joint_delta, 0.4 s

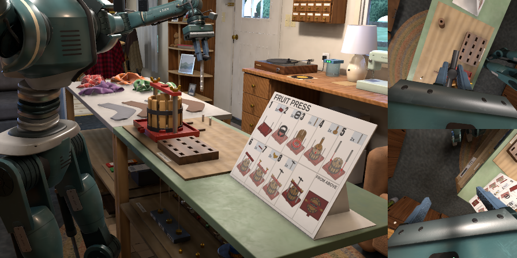R joints -23 135 52 99 -46 99 -138, 382 -249 520, 0 0 -100, 0 100 0, 110. L joints 101 103 -86 103 -76 90 -39, 344 508 335, 26 -23 -94, -65 -76 0, 21. Torso joints 483. Base. Camera 724 -1062 519, -24 93 -28, 97 26 1

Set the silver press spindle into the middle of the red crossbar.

R498495498510496492503500 L528639573540520609458479 T505 B500500500
